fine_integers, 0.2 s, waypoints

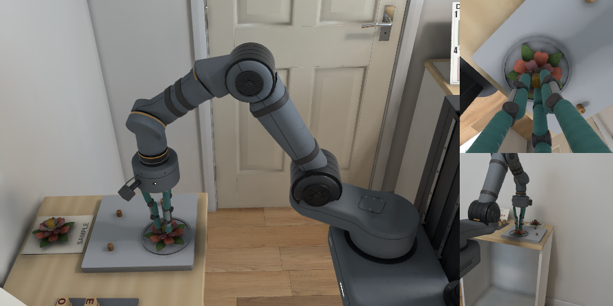R 544 -106 63, -1 0 -100, 100 4 -1, 19. Base. Camera 375 697 871, 1 -80 -60, -100 1 -2
54386,-10609,6298,-21700,-22631,30,1878,0,0,0

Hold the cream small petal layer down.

54366,-10601,6283,-21700,-22619,40,3014,-15,5,0
